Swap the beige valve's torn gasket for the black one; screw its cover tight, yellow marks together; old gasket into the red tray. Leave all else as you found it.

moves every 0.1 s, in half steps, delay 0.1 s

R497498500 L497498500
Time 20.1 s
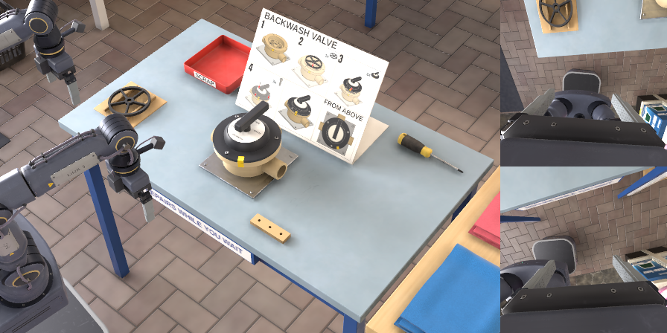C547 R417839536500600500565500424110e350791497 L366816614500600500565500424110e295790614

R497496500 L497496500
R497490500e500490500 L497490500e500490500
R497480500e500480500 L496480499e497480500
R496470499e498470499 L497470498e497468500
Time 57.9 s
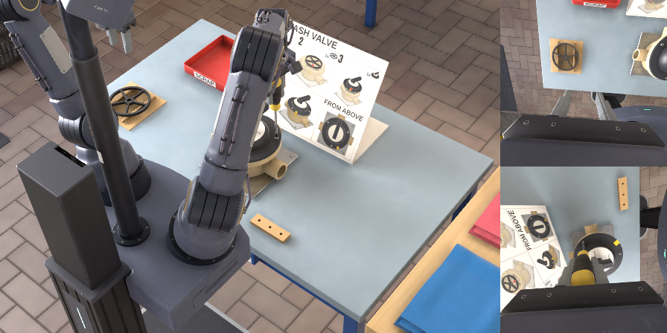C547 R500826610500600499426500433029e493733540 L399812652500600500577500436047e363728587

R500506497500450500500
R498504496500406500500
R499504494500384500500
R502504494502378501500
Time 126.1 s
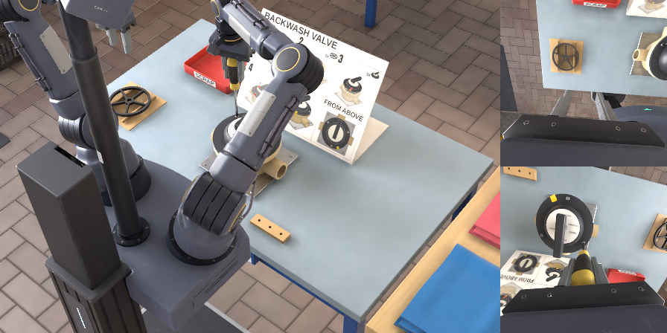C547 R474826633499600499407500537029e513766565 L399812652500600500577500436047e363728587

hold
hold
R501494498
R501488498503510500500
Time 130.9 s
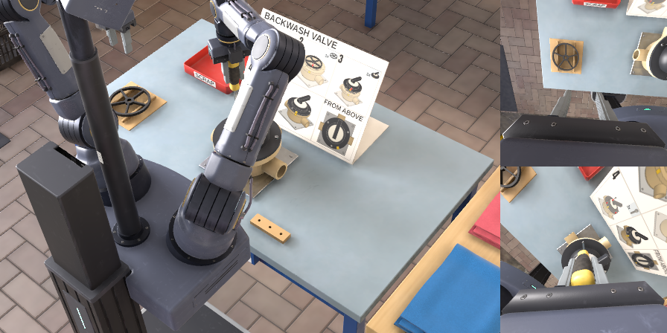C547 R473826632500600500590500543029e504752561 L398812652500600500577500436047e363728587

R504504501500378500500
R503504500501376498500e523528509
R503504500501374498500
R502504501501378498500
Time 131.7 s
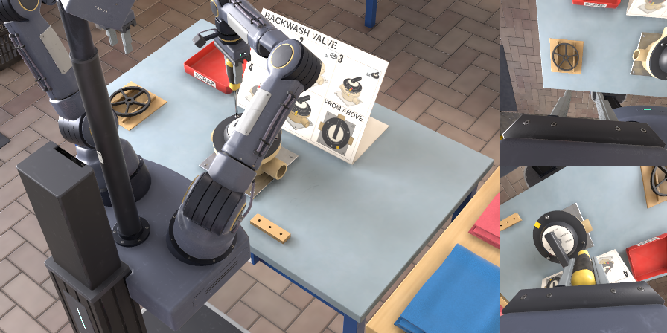C547 R474826633500600500448500586029e512762564 L399812652500600500577500436047e363728587

R498504499500426500500
hold
hold
hold
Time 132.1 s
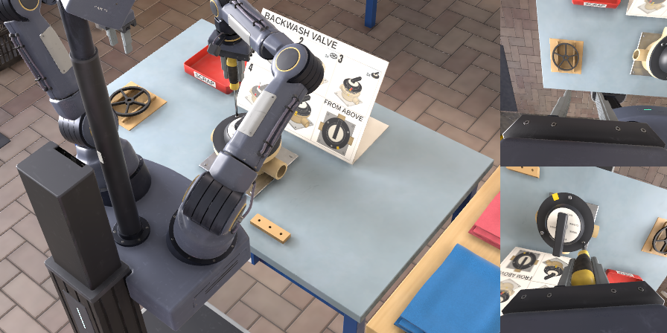C547 R473826633500600500407500536029e513765565 L399812652500600500577500436047e363728587

R502496497
R502488497502508501500
R502486497502548501500e498492496
R501492496500594500500e492486494
R501498496500618500500e487478493
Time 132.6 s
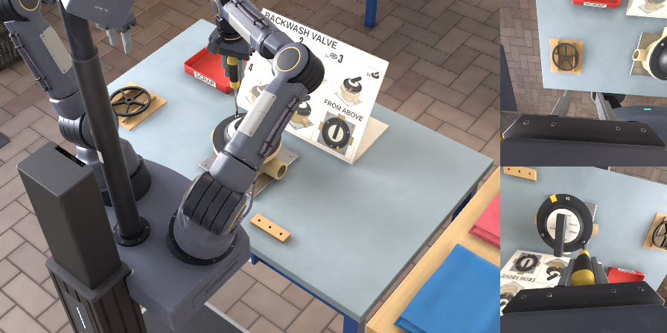C547 R474825633499600500412499548029e513764565 L399812652500600500577500436047e363728587

R502498494501620498500
R502498494500624500500
R502498494500622500500e483478493
R499496494500620500500
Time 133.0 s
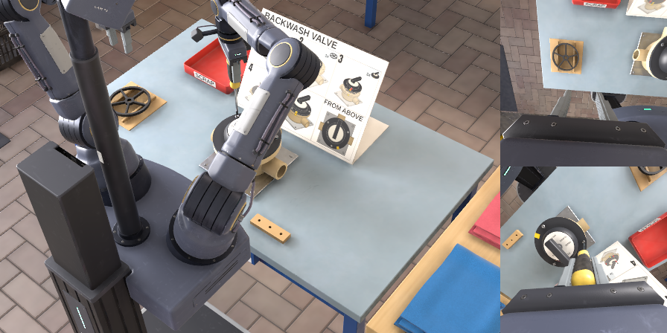C547 R474825632500600501481499598029e510759563 L399812652500600500577500436047e363728587

R499498494500620500500
R499498494500622500500
R499498494500624500500e481480496
R499498494500620500500
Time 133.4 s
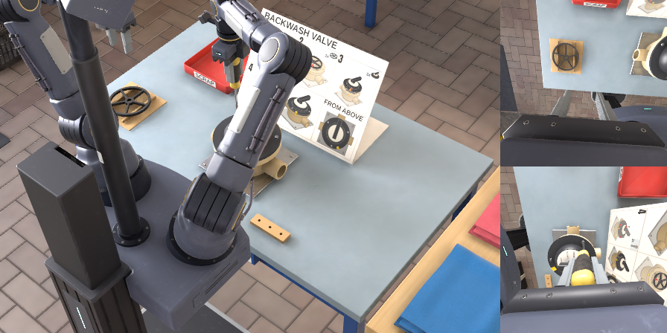C547 R474825632500600500565499576029e505753561 L399812652500600500577500436047e363728587

R499498494500620500500
R498498496500620500500
R495498496500622500500
R497496498500622500500e475486497
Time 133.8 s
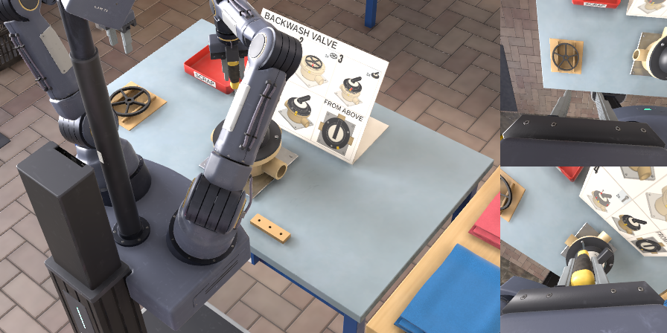C547 R474825631501600500600499509029e500749560 L399812652500600500577500436047e363728587

R498496499500622500500
R498498499500622500500
R497498500501620498500
R498498499501624498500
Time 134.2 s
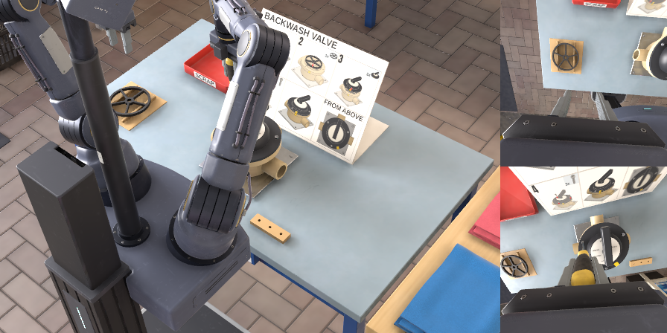C547 R473825632500600499569499428029e494746559 L399812652500600500577500436047e363728587

R500498500502622501500e477488498
R500498500502620501500
R500498500500614500500
R500498500501572498500
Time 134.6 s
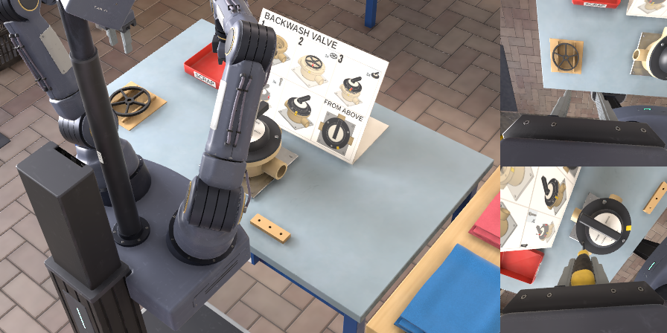C547 R473825632499600499486499401029e488743559 L399812652500600500577500436047e363728587

R501498498
R501498496500504500500
hold
hold
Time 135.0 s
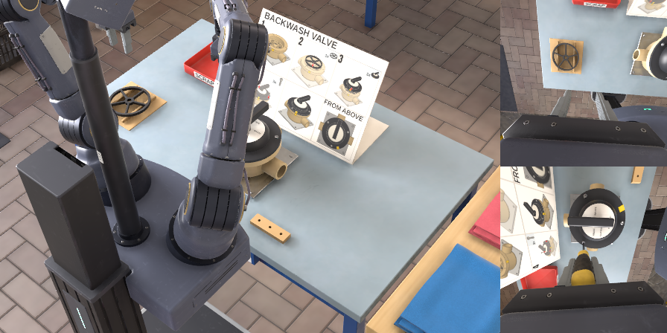C547 R473825633500600500446500416029e485742559 L399812652500600500577500436047e363728587

R500502497
R500504497
R500508497
R501508496500492500500
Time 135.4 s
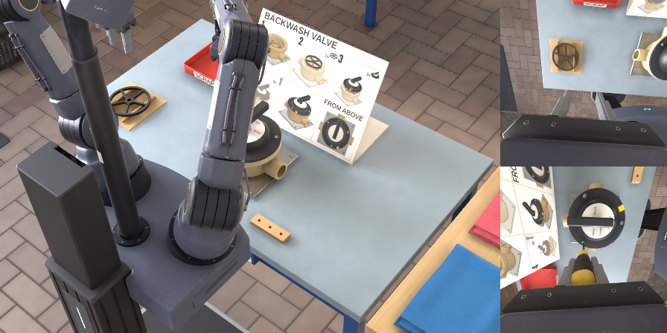C547 R473825633500600500446499416029e485742559 L399812652500600500577500436047e363728587

R501506496500450500500
R500504493500404500500e530512502
R500502493500384500500
R502502494499376502500
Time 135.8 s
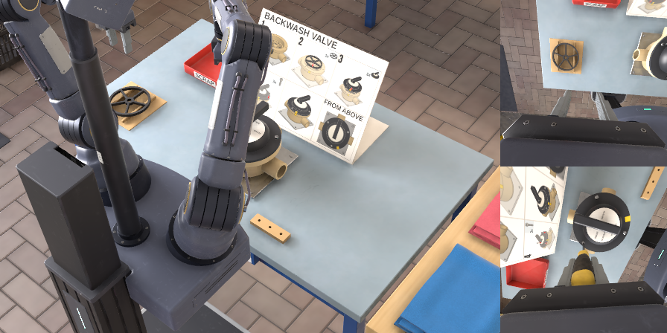C547 R472826632500600500478500403029e488743559 L398812652500600500577500436047e363728587

R502502494499376502500
R502502494500378500500
R503502492500376500500e535520503
R504502495500376500500e535522506
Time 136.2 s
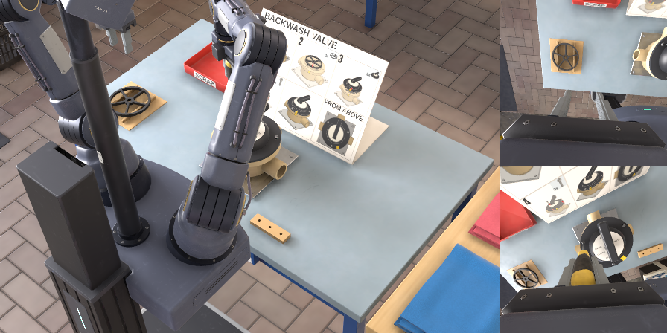C547 R473826632500600500562500421029e494746559 L399812652500600500577500436047e363728587

R505502496500378500500
R505502496500378500500
R504502498500378500500
R504502498500378500500e529528508
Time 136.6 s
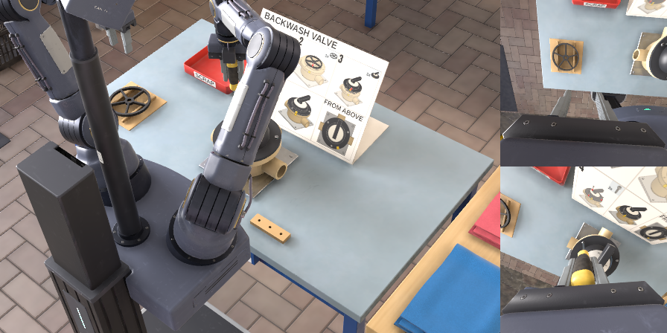C547 R473826632500600500600500500029e501750560 L399812652500600500577500436047e363728587

R504502498501376498500
R503502500501378498500
R504502501500376500500
R503502502500376500500e525530510
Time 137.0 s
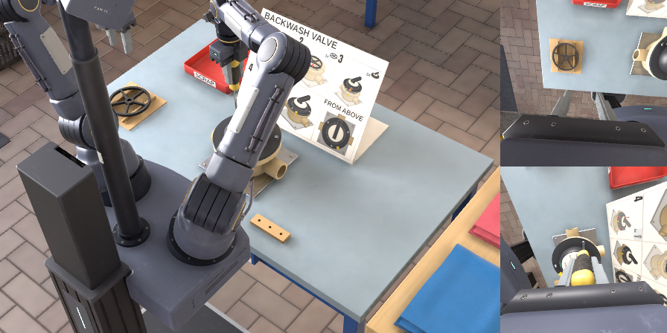C547 R474826632500600500571500570029e506754561 L399812652500600500577500436047e363728587

R502502501502378501500
R500502500503378500500
R500502500503376500500
R500502500502376501500e520530510
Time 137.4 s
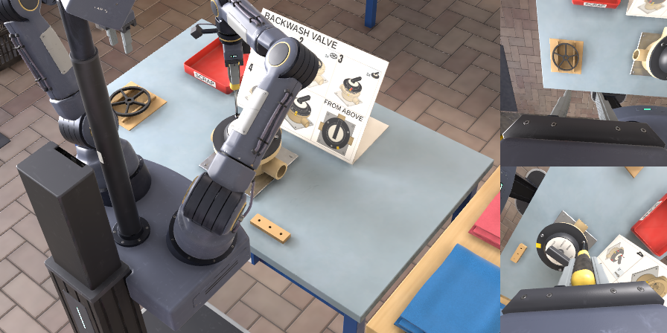C547 R474826632500600500479500598029e510760563 L399812652500600500577500436047e363728587

R500502500500376500500
R498502499502386501500
R498502499502428501500
R500502497500474500500
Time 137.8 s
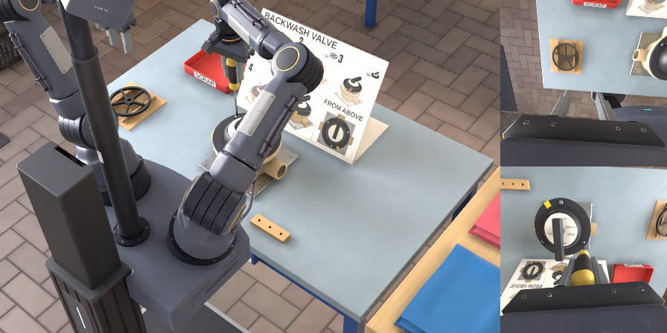C547 R474826633500600500411500546029e513765565 L399812652500600500577500436047e363728587

R500502497500494500500
hold
hold
R501494498
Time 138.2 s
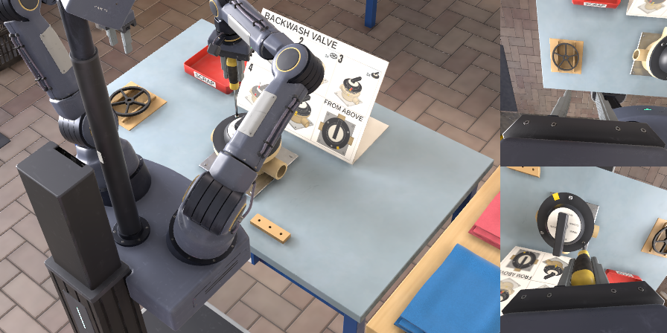C547 R473826633500600500406500535029e513765565 L399812652500600500577500436047e363728587

R501488498500508500500
R502486497502550501500e498492496
R501492496500596500500e495486494
R502498494500618500500e489478492
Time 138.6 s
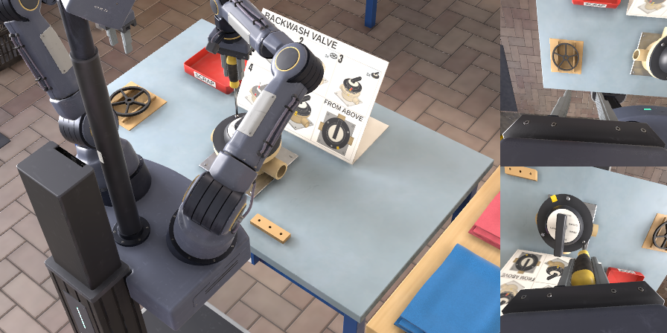C547 R474824633500600500412500548029e513764565 L399812652500600500577500436047e363728587

R501498496500620500500
R502498494500624500500
R502496494500624500500e484476491
R500498493500624500500
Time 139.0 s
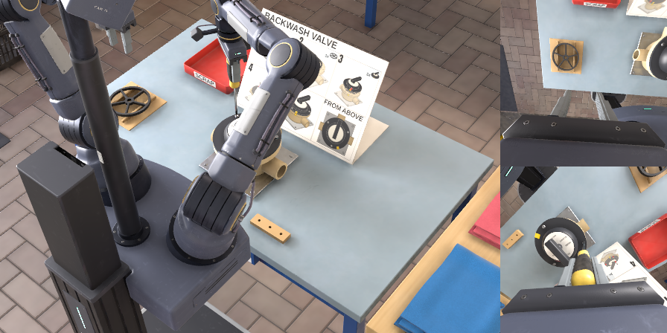C547 R474824633500600500480500598029e510759563 L399812652500600500577500436047e363728587

R500498493500622500500
R499498494500620500500e479478495
R499498494500622500500
R498498496500622500500
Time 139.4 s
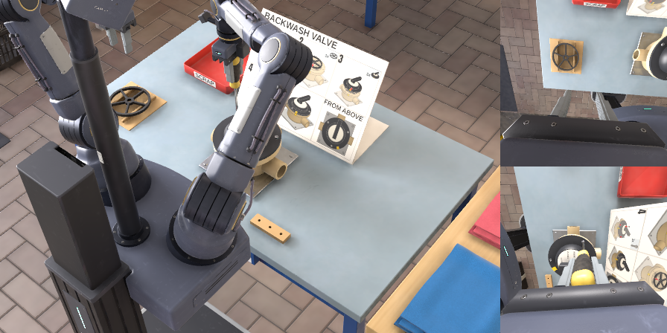C547 R474824632500600500556500583029e506754561 L399812652500600500577500436047e363728587

R498496496500622500500e477480498
R498498496500622500500
R498498496500620500500
R497498498500622500500
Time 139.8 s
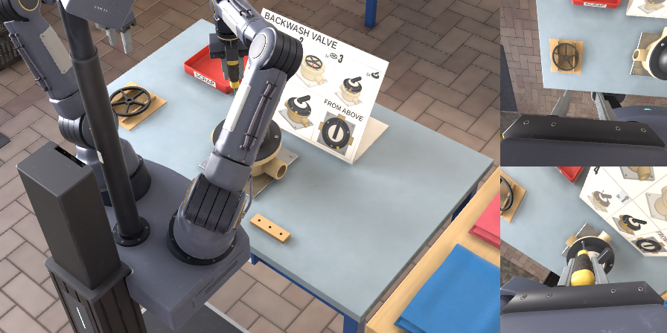C547 R473824632500600500600500497029e501749560 L399812652500600500577500436047e363728587

R497498498500624500500e474486498
R498498499500620500500
R500498500500622500500
R498496499501622498500
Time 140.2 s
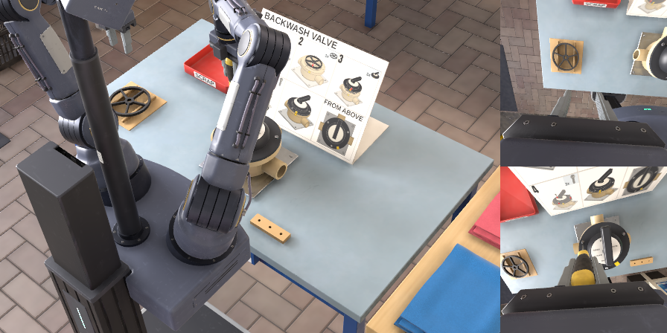C547 R473824632500600499560499420029e495746559 L399812652500600500577500436047e363728587

R498498499501624498500
R500498500500620500500e476490500
R502498501500614500500
R501498498500574500500
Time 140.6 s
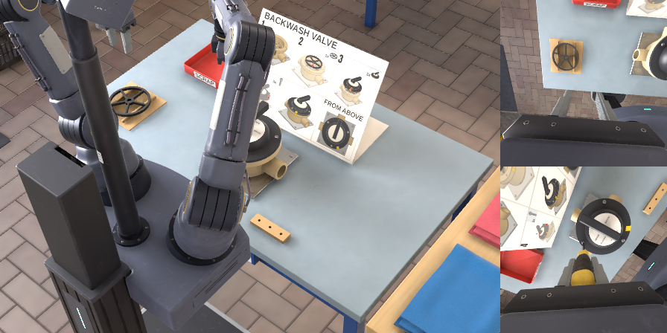C547 R473824632500600499487499401029e488743559 L398812652500600500577500436047e363728587

hold
hold
hold
R501502498
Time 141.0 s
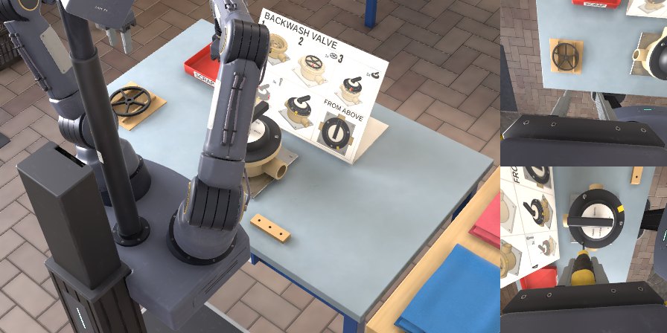C547 R473824632500600499446499416029e486742559 L399812652500600500577500436047e363728587

R500504500
R501508498
R500510497500492500500
R501506496500452500500
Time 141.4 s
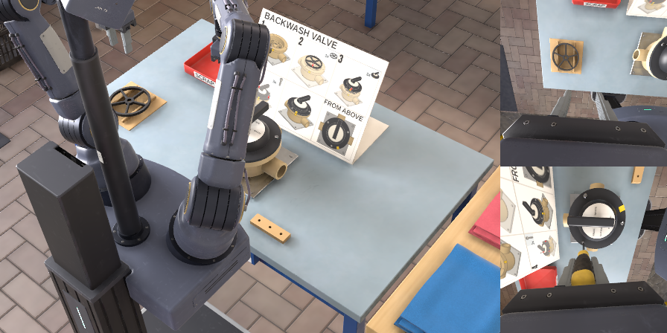C547 R473826633500600499447499415029e486742559 L399812652500600500577500436047e363728587

R499504494500406500500
R502504494500380500500
R502504494500376500500e539518501
R505504494499378502500
